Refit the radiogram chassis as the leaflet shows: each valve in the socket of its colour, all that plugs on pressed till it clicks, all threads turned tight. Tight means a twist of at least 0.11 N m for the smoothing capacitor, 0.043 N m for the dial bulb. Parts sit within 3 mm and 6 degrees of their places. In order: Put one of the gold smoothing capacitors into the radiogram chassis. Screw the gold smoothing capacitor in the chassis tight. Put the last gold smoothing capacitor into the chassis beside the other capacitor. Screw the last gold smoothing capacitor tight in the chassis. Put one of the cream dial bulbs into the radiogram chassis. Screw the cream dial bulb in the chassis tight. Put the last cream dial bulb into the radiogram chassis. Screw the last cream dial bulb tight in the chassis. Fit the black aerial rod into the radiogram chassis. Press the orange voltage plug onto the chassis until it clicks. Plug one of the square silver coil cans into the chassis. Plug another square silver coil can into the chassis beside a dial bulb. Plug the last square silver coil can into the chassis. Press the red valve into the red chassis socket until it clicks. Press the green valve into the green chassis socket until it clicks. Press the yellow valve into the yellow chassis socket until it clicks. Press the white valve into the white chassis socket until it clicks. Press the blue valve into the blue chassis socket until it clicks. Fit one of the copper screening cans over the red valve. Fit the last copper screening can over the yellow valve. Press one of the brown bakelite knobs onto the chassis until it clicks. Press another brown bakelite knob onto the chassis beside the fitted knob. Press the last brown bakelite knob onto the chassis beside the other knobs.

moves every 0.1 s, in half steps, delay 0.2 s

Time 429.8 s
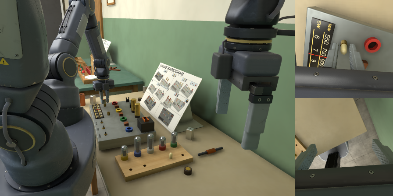C521 R540545328500600500500500400110e465468315 L445617536500600500580500560021e435489502

L498498500500378500500e532502492
L498500498500378500500
L498500498500376500500
L500498498500378500500
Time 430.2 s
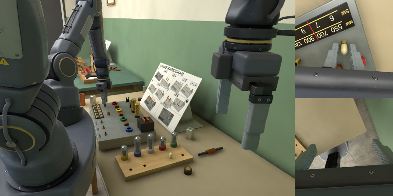C521 R540545328500600500500500400110e465468316 L445617536500600500505500600021e442489500

L500498500500378502500
L498500498500376502500
L498500500500384500487e536510492
L498498498500430500500
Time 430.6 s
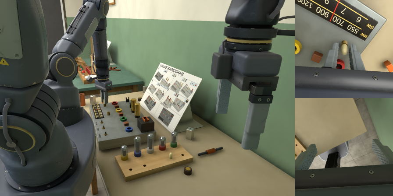C521 R540545328500600500500500400110e465468315 L445617536500600499425500566021e451490498

L498498500502472500500
hold
L498498498500500500500
hold
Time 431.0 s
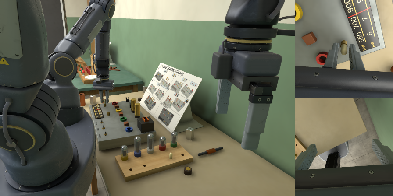C521 R540545328500600500500500400110e465468315 L445617536500600500401500517014e456492496

L500498498500508500500
L500498498500548500500
L500498498500592500500
L500500498500614498500
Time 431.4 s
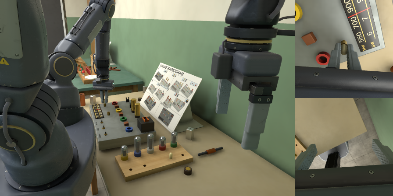C521 R540545328500600500500500400110e465468315 L445617536500600500402500518012e456492496

L500500498500616498500
L500498498500616500500
L500498498498618500500e458494510
L500498498498616498500
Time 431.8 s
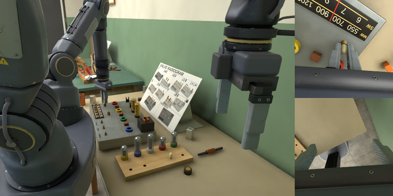C521 R540545328500600500500500400110e465468315 L445617536500600500439500579012e449490498

L500498498500618498500
L500498498500616500500
L500498498500618500500
L500498498498616498500
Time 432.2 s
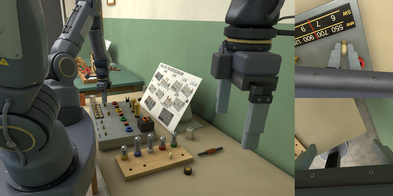C521 R540545328500600500500500400110e465468315 L445617536500600500520500598012e441489500

L500498498498618498500
L500498496500618500500
L500498496500618500500
L500498496498618500500
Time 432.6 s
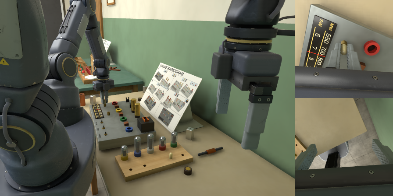C521 R540545329500600500500500400110e465468316 L445617536500600500587500550012e434489502

L500498496498620500500e458506510
L498498496500618498500
L498498496498618498500
L498498496498618500500
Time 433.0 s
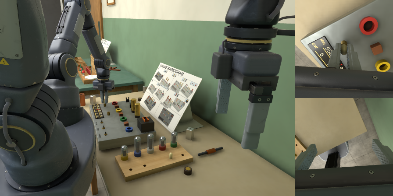C521 R540545329500600500500500400110e465468316 L445617536499600500594501467012e427489503

L498498496500618500500
L498498498500618500500
L498498498500618500500
L498498498500616500500
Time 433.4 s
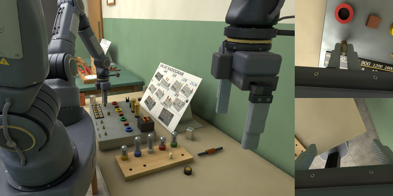C521 R540545329500600500500500400110e465468316 L445617536500600500537500407012e420491505

L498498498500618500500
L498498498500618500500
L498498498500618500500e464516506
L498498498500618500500
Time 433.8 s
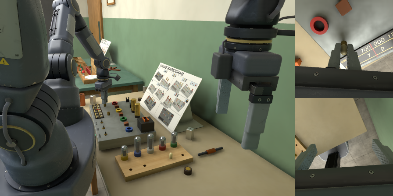C521 R540545328500600500500500400110e465468316 L445617536500600500455500411012e414493506

L498498498500618500500
L498498498500616500500
L500498498500610500500
L500498498500568500500
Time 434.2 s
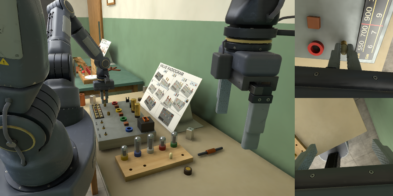C521 R540545329500600500500500400110e465468316 L445617536500600500403500476012e407496507

L500498500500526498500
hold
hold
L500498498500500500512
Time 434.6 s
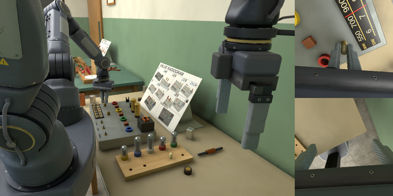C521 R540545328500600500500500400110e465468316 L445617536500600500404500528012e404498508

hold
hold
hold
hold
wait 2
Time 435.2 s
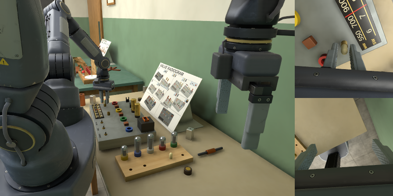C521 R540545328500600500500500400110e465468316 L445617536500600500404500528023e404498508

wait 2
L498470498
L504444490500492500506
L528440458500468500500
L554456424500442500500e538450466
L570472402500424500500
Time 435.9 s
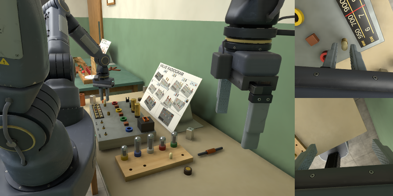C521 R540545329500600500500500400110e465468316 L445612535500600500403500526024e404494504

L574486394500418500500
L574496394500418500500
L574496394500416500500
L574496396500416500500
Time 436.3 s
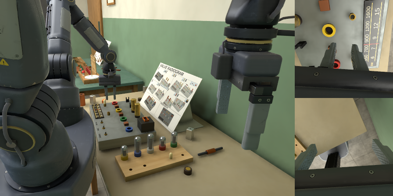C521 R540545328500600500500500400110e465468316 L458606517500600500403500478030e414485498

L574496396498416500500
L572496396498418500500e570504498
L572496396500416500500e574506494
L574496396500416498500
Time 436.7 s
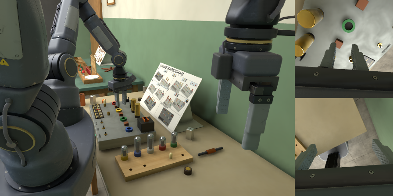C521 R540545328500600500500500400110e465468316 L474605495500600500432500427030e429482496

L576498394500416498500
L576496392500414500500
L576498394498414500500
L576498392498414498500
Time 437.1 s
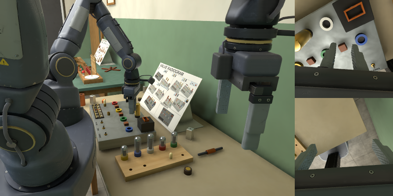C521 R540545328500600500500500400110e465468316 L490605473500600500486500401030e447484493

L576498392500414500500e590516442
L574498394500416500500e584518436
L576502392500414498500e580520426
L572516400500420498500
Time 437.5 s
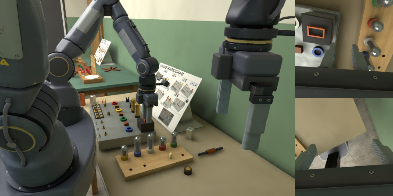C521 R540545328500600500500500400110e465468315 L507604451499600500547501412030e466486482

L568536404498424498500
L550546428498442498500
L534542450500458498500
L518526476500478498500
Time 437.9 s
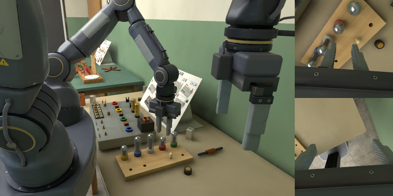C521 R540545328500600500500500400110e464468315 L521607431499600500584501446030e483492465

hold
hold
L498498502500500500500
hold
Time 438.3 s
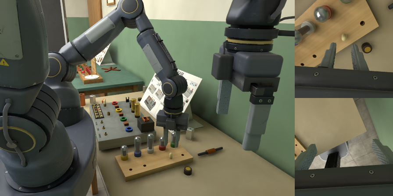C521 R540545328500600500500500400110e464468315 L527614422500600500595500470030e490497457

hold
L498520502
L498548504
L500564504
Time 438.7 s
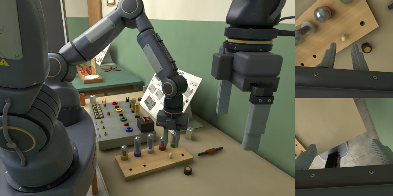C521 R540545328500600500500500400110e464468315 L527614422500600500595500470030e490497457

L500562502
L498542500
hold
L498500502
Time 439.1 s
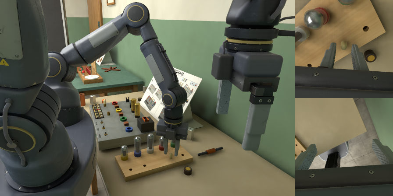C521 R540545328500600500500500400110e464468315 L528624423499600500595501470030e495504455

L498498502500500500478
hold
hold
hold
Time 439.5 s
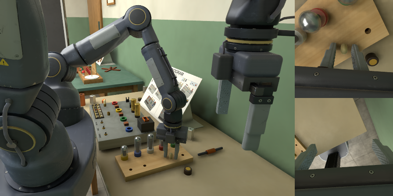C521 R540545328500600500500500400110e464468315 L528628423500600500595501470030e496505454

hold
hold
hold
hold
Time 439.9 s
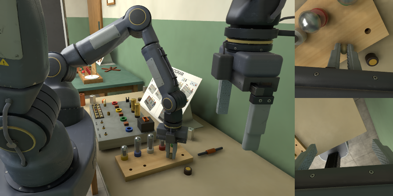C521 R540545328500600500500500400110e464468315 L528628423499600500595501470013e496505454

hold
hold
L496500502
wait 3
L498470502e488484516
L494438506498494500500e472462524
L478408524500474498500e448432530
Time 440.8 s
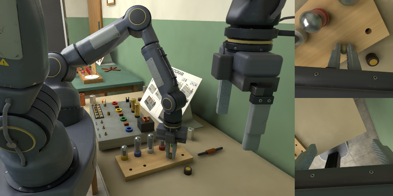C521 R540545328500600500500500400110e464468315 L527628423500600500595501470012e496505454

L458402546500454500500
L442408566500432500500
L428426582500416502500
L422458588500408502500
